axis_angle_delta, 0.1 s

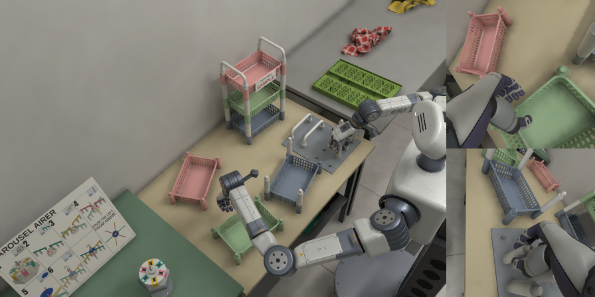R 401 -220 67, 0 0 -100, 70 71 0, 16, tips 15 31 124, 24 62 125, 6 63 125, -10 40 65, -21 39 58. L 600 285 86, -37 16 -91, -84 35 41, 42, tips 15 -19 124, 21 -75 125, 4 -75 125, -12 -76 122, -27 -78 109. Base. Camera 38 945 1508, 43 -48 -77, -81 -58 -9

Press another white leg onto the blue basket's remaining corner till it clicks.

right position: 0.1 0.1 2.1; gripper: 0.1; thumb: 0.1 0.9 -0.3; index: -0.1 -0.5 -0.1; middle: 0.0 -0.5 -0.2; ring: 0.0 0.0 -0.3; little: 0.1 0.0 -0.3
left position: 0.0 0.0 0.0; thumb: 0.0 0.0 0.0; index: 0.0 0.0 0.0; ring: 0.0 0.0 0.0; little: 0.0 0.0 0.0
base: 0.0 0.0 0.0
